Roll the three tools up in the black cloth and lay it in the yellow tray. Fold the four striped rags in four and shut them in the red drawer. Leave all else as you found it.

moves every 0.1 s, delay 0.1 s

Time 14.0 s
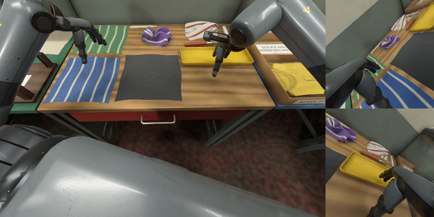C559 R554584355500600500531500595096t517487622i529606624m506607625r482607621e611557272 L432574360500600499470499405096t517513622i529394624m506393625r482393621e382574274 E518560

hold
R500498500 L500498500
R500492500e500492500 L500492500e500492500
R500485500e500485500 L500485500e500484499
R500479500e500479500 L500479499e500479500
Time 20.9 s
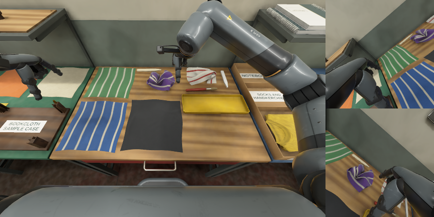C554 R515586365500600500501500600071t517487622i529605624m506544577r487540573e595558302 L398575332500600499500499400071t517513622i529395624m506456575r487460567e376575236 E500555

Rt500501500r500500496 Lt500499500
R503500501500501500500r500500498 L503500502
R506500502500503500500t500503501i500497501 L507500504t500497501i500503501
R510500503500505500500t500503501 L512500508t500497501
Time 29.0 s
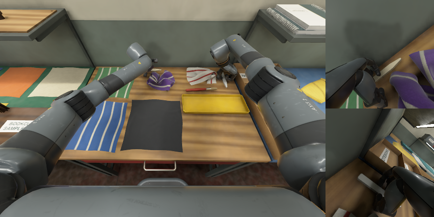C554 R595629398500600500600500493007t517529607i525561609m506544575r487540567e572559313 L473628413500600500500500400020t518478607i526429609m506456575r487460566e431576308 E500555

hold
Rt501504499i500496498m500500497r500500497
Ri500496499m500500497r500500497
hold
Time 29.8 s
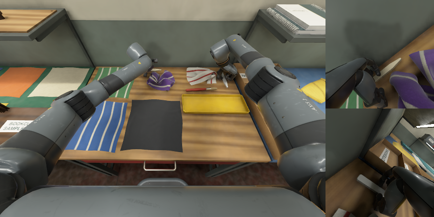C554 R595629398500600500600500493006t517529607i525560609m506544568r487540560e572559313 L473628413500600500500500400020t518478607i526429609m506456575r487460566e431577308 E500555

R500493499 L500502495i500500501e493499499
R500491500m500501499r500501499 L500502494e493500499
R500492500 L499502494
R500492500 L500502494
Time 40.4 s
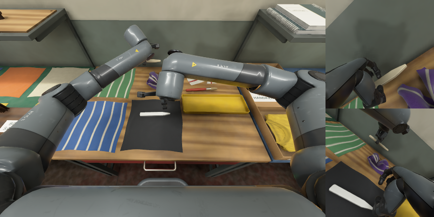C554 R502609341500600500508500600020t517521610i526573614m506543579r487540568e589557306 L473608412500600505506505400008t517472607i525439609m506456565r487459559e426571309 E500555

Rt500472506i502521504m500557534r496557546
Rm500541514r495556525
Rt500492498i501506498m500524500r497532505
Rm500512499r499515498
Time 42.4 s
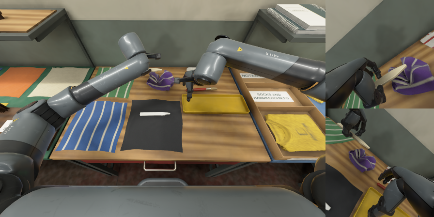C554 R530604353500600500501500600078t517500624i528595624m506595624r483594621e610548289 L475601382500600506506506400008t517472607i525439609m506456565r487459559e409578299 E500555

R520502516t500507500i500496500m500498500r500495500 L507503467
R520503517500499500500t500504500i499494500m500495500 L509505466e494506492
R519504518500498500500t500505500r500496500 L510507466e495506492
R519506518i500495500m500495500r500496500 L511508466e498508492
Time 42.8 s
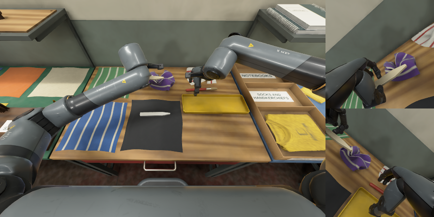C554 R539605360500600500498500600068t517506624i527589624m506591624r484588621e613547285 L478603368500600506506506400008t517472607i525439609m506456565r487459559e405581294 E500555

R517507518501499500500t499504500i500495500m500495500r500495500 L512509466e499510492
R515507517501499500500t499504500i500495500m500495500 L511511467e500510492
R512507515500499500500t500504500i500495500m500495500r500496500 L510512469e500510492
R509508513500499500500t500499500i500499500m500499500r500496500 L508512472e500509493
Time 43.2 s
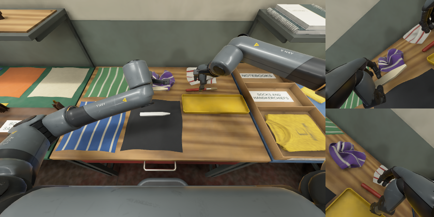C554 R546608368500600500496500600057t517510624i527583625m506584625r484583621e614548284 L483607353500600506506506400008t517472607i525439609m506456565r487459559e404585290 E500555

R507510510t500504500i500498500m500499500r500495500 L506513475
R505511508500499500500t500502500i500497500m500497500r500498500 L505516477
R503512507t500505500i500495500m500495500r500496500 L504519480
R502514506501499500500t500504500i500495500m500495500r500496500 L503521482
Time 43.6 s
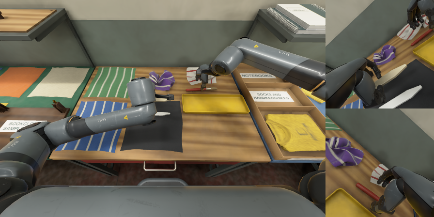C554 R550612373500600500495500600051t517513624i527579625m506581625r485578621e613550285 L486613341500600506506506400008t517472607i525439609m506456565r487459559e404589287 E500555

R501513504t500504500i500496500m500495500r500496500 L501519487
R501509502t500504500i500497500m500496500 L501514491
R500505501500500500500t500502500i500499500m500499500 L501509495
Rt500506500i500497500m500499500 L500503498
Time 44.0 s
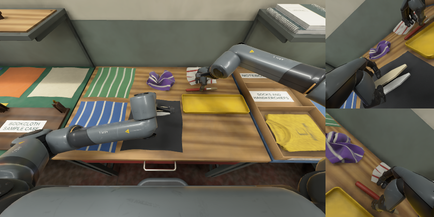C554 R550617375500600500494500600040t517518624i526574625m506575625r485574621e612552286 L487620335499600505506505400008t517472607i525439609m506456565r487459559e403593282 E500555

Rt500501500i500499500
Rt500504500i500497500m500498500
Rt500499500i500501500m500499500
R500501500 L500501500t501495498i500505498m500499499r500499499
R500502500 L500502500i500506498r500499498
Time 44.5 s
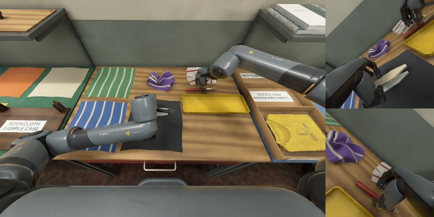C554 R550618375500600500494500600034t517522624i526571625m506573625r485574621e612553286 L487621335499600505506505400008t517472607i525439609m506456565r487459559e403593282 E500555

R500504500 L500503500t501494498
R500506500 L500505499m500500499
R500508500 L500507499
R500508500 L500507499
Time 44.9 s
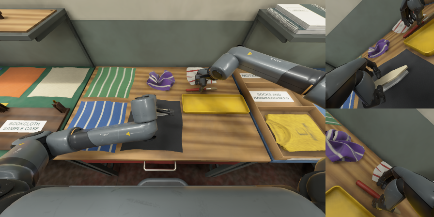C554 R550620375500600500494500600036t517520624i526573625m506573625r485574621e612553286 L487623335499600505506505400008t517471607i525439609m506455564r486458557e403593282 E500555

R500508500 L500506499
R500508499 L500506499e498499499
R500507499 L500505499e498498500
R500505500 L500503499
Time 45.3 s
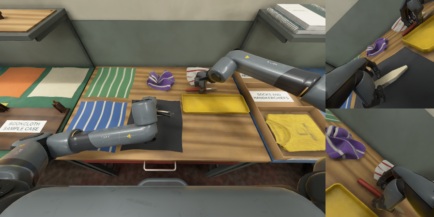C554 R550623375500600500494500600036t517520624i526573625m506573625r485574621e611555287 L487626334499600505506505400008t517471607i525439609m506455563r486458557e403594281 E500555

L500502500
R500501500 L500501500
hold
Rt500504500i500497500m500497500r500496500
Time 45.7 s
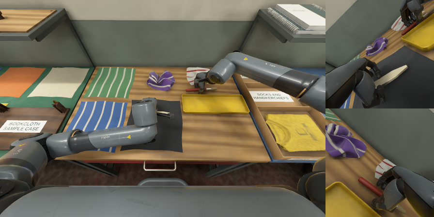C554 R550625375500600500494500600036t517520624i526573625m506573625r485574621e611555287 L487627334499600505506505400008t517471607i525439609m506455563r486458557e402594281 E500555

Rt500505500i500496500m500495500r500495500
Rt500505500i500496500m500495500r500495500
Rt500505500i500496500m500495500r500495500
Rt500505500i500496500m500495500r500495500
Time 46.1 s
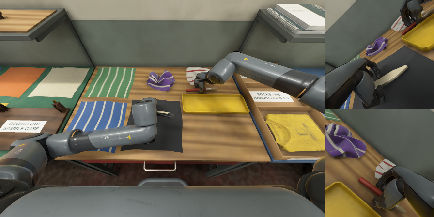C554 R550625375500600500494500600027t517525624i526569625m506568625r486568621e611556287 L487627334499600505506505400008t517471607i525439609m506455563r486458557e402594281 E500555

Ri500496500m500495500r500495500
Rt500505500i500496500m500495500r500495500
Rt500505500i500496500m500495500r500495500
Rt500505500i500495500m500495500r500494500
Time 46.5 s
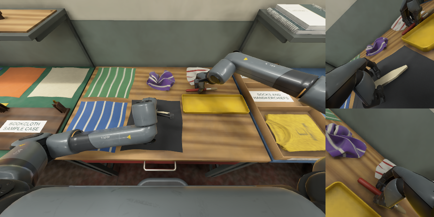C554 R550625375500600500494500600017t517530624i525564625m506562625r486562621e611555287 L487627334499600505506505400008t517471607i525439609m506455563r486458557e402594281 E500555

R500500500t500500499i500495500m500500499r501494500
Rt500503499i500499500m500499499
Rt500508498i500499499m500498499r500499499
Rt501513497i500497498m500497499r500498499
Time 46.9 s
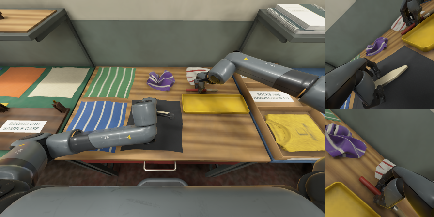C554 R550625375500600500494500600015t517530624i525561625m506560624r487557622e611555287 L487627334499600505506505400008t517471607i525439609m506455563r486458557e402594280 E500555

Rt501514496i500495498m500497499
Rt501512497i500494498m500496499r500499499 Lt502496498i500504498
Rr500498499 Lt501499500i500501500
Rt500511497 Lt500501500i500499500
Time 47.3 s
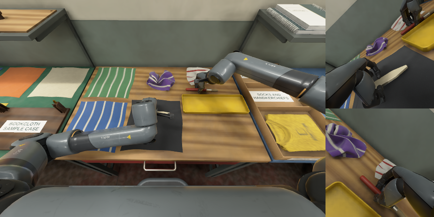C554 R550625375500600500494500600013t517532624i525562624m506560624r486558621e611555287 L487627334499600505506505400008t517471607i525439609m506455563r486458557e402594281 E500555

Rr500499500 Lt500502500i500499500
Lt500503500i500498500
Lt500503500i500498500
Lt500505500i501493500m500501502r500501502
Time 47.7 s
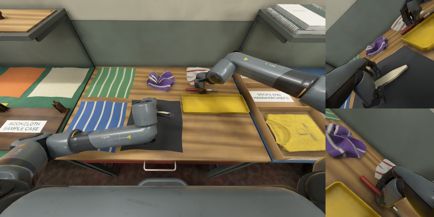C554 R550625375500600500494500600013t517532624i525562624m506560625r486558621e611555287 L487627334499600505506505400011t517474607i525437609m506455563r486458557e402594281 E500555

Lt500503500m500500506r500501505
Lm500500506r500501505
Li500499500m500500506r500501506
Lm500500505r500501505
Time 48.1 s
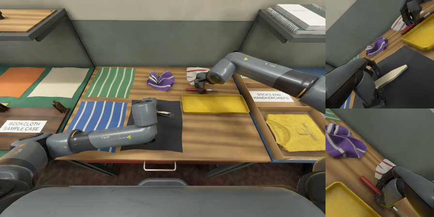C554 R550625375500600500494500600013t517532624i525562624m506560625r486558621e611555287 L487627334499600505506505400018t517477607i526430609m506456570r487459563e402594280 E500555

Lm500500504
Lm500500503r500500502
hold
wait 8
R500497500 L500497500
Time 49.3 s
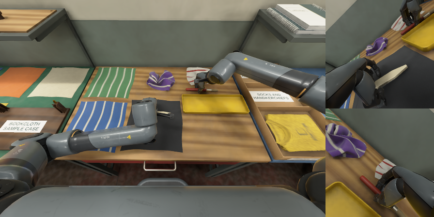C554 R550625375500600500494500600013t517532624i525562624m506560625r486558621e611555287 L487627334499600505506505400018t517477607i526430609m506456575r487460567e402594281 E500555

R500494500 L500494500
R500489500 L500490500
R500486500 L500487499
R500483499 L499483499
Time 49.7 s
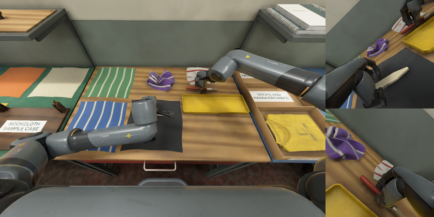C554 R550621375500600500494500600013t517532624i525562624m506560625r486558621e612554286 L487624334499600505506505400018t517477607i526430609m506456575r487460567e403593281 E500555

R499482498500499500500 L497480501
R496482496501499500500 L488480503499501500500
R493485493502500500500 L478481506498502500500
R489487490503500500500m500495498r500498499 L469482508498502500500e475482490
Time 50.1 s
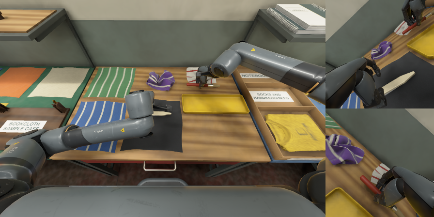C554 R549614374500600501493499600013t517532624i525562624m506560625r486558621e612551286 L483616335500600504505504400018t517477607i526430609m506456575r487460567e401591282 E500555

R487488487503499500500 L464483510498503500500e471478486
R485489485504499500500 L461485511498503500500e471478481
R483491483505499501500 L460487512498503500500e473478479
R478494479505499501500 L460490512e475478477
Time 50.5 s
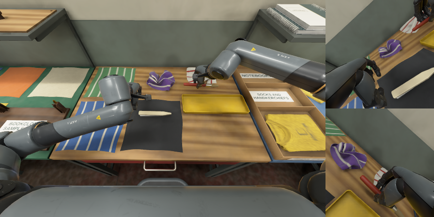C554 R543609368500600507492493599013t517532624i525562624m506560625r486557621e614549284 L467609339500600501501501400018t517477607i526430609m506456575r487460567e389583276 E500555

R473498475505499500500 L460493512
R468500473506499500500 L463496511500500500500
R466501472506499501500 L467497510
R466501472505499501500 L471498509
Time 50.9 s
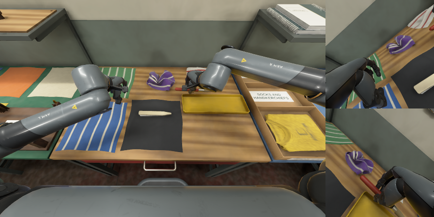C554 R531608358499599516490484598012t517532624i525562624m506560625r486557621e614550285 L451606345500600500500500400018t517477607i526430609m506456575r487460567e380574266 E500555

R465501472505499501500 L474499508
R465501473505499500500 L477499507
R466501474505499500500e481520517 L480499506
R467501476505500501500 L483499505
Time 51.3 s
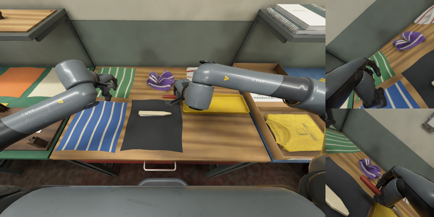C554 R515608346497597524489476596012t517532624i525562624m506560625r486557621e608555291 L440605348500600500500500400018t517477607i526430609m506456575r487460567e376568259 E500555

R467502477505500501500 L486499504
R468503478505499500500 L491500502
R469505479505500500500e469512520 L494500501
R470509481505500501500e466500523 L496500500
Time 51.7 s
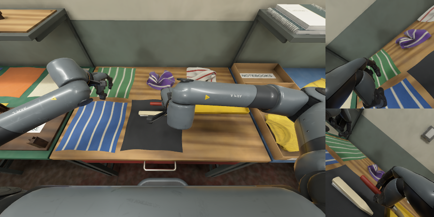C554 R501610336496595531489469594012t517532624i525562624m506560625r486557621e598564298 L434605349500600500500500400018t517477607i526430609m506456575r487460567e374566256 E500555

R471512483504499501500e460480528 L497500500
R475515486504500500500e455470529 L498500500
R478516489504500500500i500495499m500494497r500499500e455474523
R484513492503500500500e463483514 L499500500
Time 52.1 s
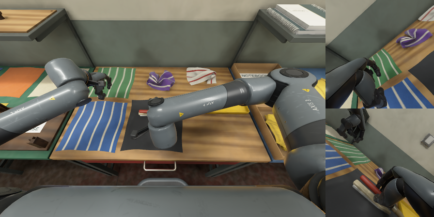C554 R489615330495592538489462592012t517532624i525562624m506560625r486557621e580558310 L433605349500600500500500400018t517477607i526430609m506456575r487460567e374565255 E500555

R490509494e475489508
R495504497e488496503
R499501499500500500500e497499501
hold
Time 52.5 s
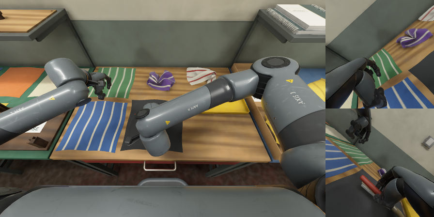C554 R485619328495591540490459591012t517532624i525562625m506560624r486557621e569553314 L433605350500600500500500400018t517477607i526430609m506456575r487460567e374565255 E500555

hold
R500501500e499497501
R500503500e497494502
R499504501e495494502
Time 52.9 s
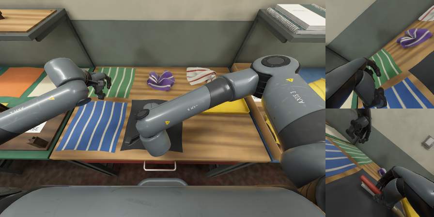C554 R485619328495591540490459591012t517532624i525562625m506560624r486557621e569552315 L433605350500600500500500400018t517477607i526430609m506456575r487460567e374565255 E500555

R500506501e493493502
R500507501e495495502
R500506501e494494502
R500504500e493495501
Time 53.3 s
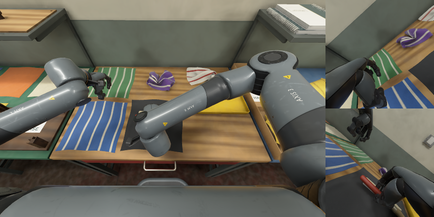C554 R485622328495591540490459591012t517532624i525562625m506560624r487557621e566550315 L433605350500600500500500400018t517477607i526430609m506456575r487460567e374565255 E500555

R500503500t500508498i500496499m500496498e495493502
Rt500503500i500499500m500499500
Rt500499500i500501500m500501500r500501500 L500500500
R500501500t500499500i500502500m500502501r500502500
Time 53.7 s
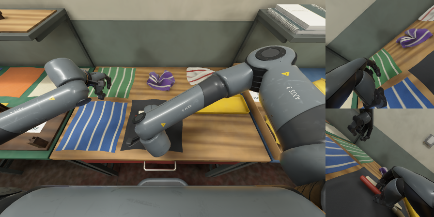C554 R485623329495591540490459591014t517531624i525562625m506560624r487557621e564547316 L433605350500600500500500400018t517477607i526430609m506456575r487460567e374565255 E500555

Rt500499499i500502500m500502500r500503500
Ri500502500m500502500
hold
Ri500499500
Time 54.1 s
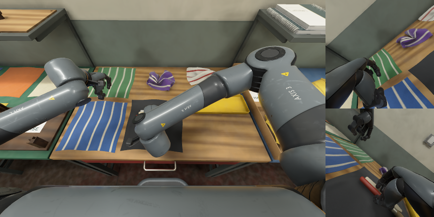C554 R485623328495591540490459591018t517529623i525565625m506562624r486560621e564548316 L433605349500600500500500400018t517477607i526430609m506456575r487460567e374565255 E500555

Rt500498500i500501500m500502500r500502500
Rm500503500r500503500
Rt500497500i500502500m500504500r500505500
Rt500497500i500503500m500504500r499506500
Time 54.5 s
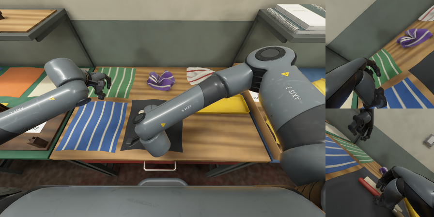C554 R485623328495591540490459591021t517528623i525565625m506565624r486563621e564548316 L433605349500600500500500400018t517477607i526430609m506456575r487460567e374565255 E500555

Rt500498500
hold
Rt500498500i500502500m500503500r500502500
Rm500503501
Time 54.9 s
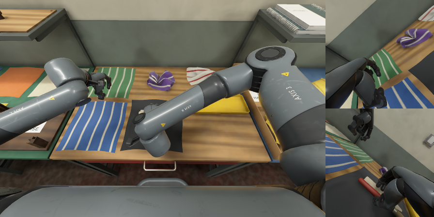C554 R485623328495591540490459591025t517526623i525568625m506567624r486568621e564548316 L433605349500600500500500400018t517477607i526430609m506456575r487460567e374565255 E500555

Rt500497501
hold
Rm500501500
Rt500497500
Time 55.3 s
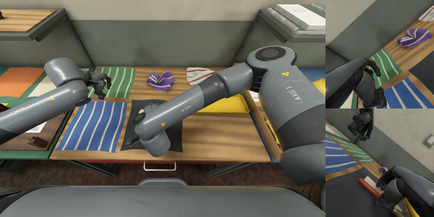C554 R485623329495591540490459591028t517525624i526569625m506570625r485569621e564548316 L433605350500600500500500400018t517477607i526430609m506456575r487460567e374565255 E500555

Rm500500499
Rm500499500
Rt500497500
R501498499e499494501
